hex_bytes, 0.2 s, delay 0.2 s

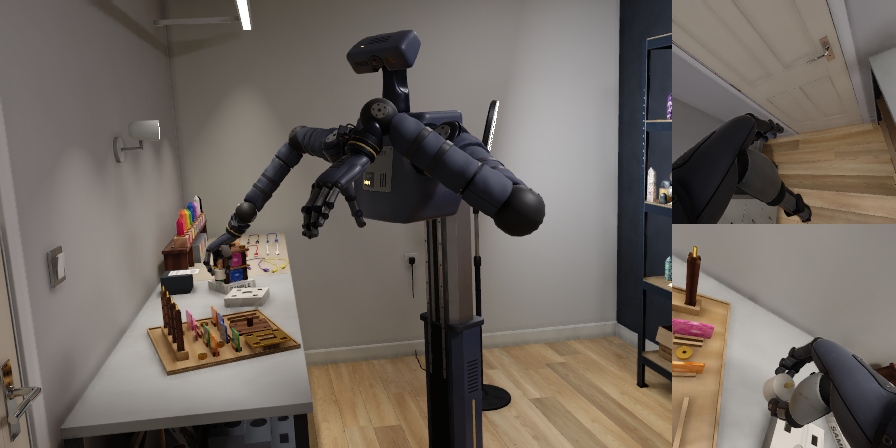R -426 472 2092, -1 100 0, -99 -1 11, 31, tips 15 22 124, 24 67 125, 6 69 126, -10 43 56, -22 42 51. L -13 189 1163, 0 100 0, 84 0 54, 96, tips 15 12 123, 21 -106 124, 4 -106 125, -13 -107 122, -28 -104 102. Base. Camera 625, -1 16 99, 100 6 0

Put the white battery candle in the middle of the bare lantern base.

5F17338CC8167E27FDD6081C80D8008007EA7FA800800800800800800800800800800800800800800800000800800800800800800800800800800800800800800800800800800
